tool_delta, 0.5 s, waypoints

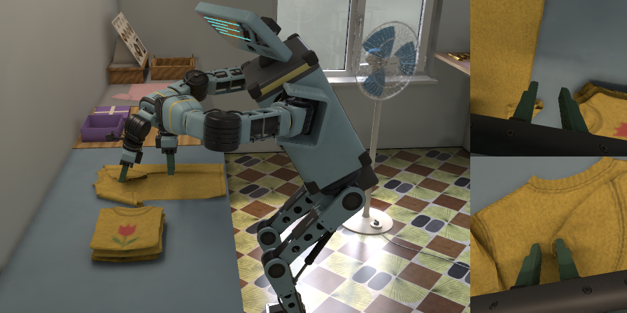R -409 823 1702, -34 94 -1, -6 -1 100, 22. L -211 722 1554, 0 100 -7, 5 -7 -100, 31. Base. Camera 853, 0 40 92, 100 0 0

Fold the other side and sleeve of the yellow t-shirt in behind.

R482505436500490500505 L500500500
